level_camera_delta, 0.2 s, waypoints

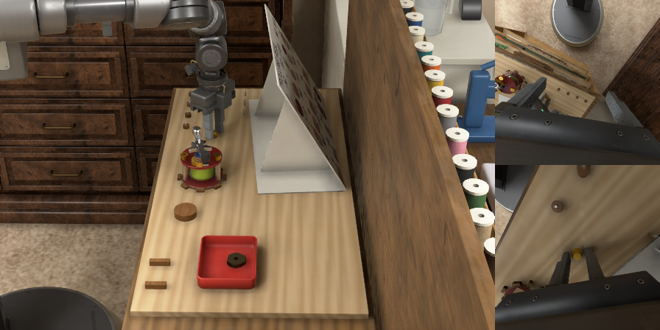R -89 1020 1699, 0 100 0, 62 0 79, 27. L -334 763 1767, 0 100 0, -22 0 98, 110. Base. Camera 1912, -1 55 83, 100 1 0

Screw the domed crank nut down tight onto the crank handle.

R500500500500500500483 L500500500 B500500500
